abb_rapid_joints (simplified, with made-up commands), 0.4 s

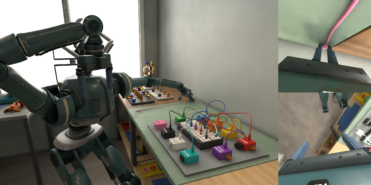R joints 156 45 -110 107 -38 105 -119, 300 -189 367, 0 0 -100, 0 100 0, 110. L joints 8 85 -28 36 100 -29 4, 310 906 16, 40 59 -71, -83 56 0, 19. Torso joints 295. Base. Camera 750 -601 519, -54 80 -27, 83 55 -3
T_ROB_R: MoveAbsJ [156.4,44.6,-109.9,106.7,-38.0,105.1,-119.1], v10, fine, tool0;
T_ROB_R: g_MoveTo 110.0;
T_ROB_L: MoveAbsJ [8.3,85.3,-28.2,36.3,100.4,-29.5,4.3], v10, fine, tool0;
T_ROB_L: g_MoveTo 18.9;
Set_torso [294.7];
Set_base [0.0,0.0,0.0];

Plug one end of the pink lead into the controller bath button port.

T_ROB_L: MoveAbsJ [8.3,85.3,-28.1,36.3,100.5,-29.4,4.3], v10, fine, tool0;
T_ROB_L: g_MoveTo 0.2;
Set_base [0.1,0.0,0.0];
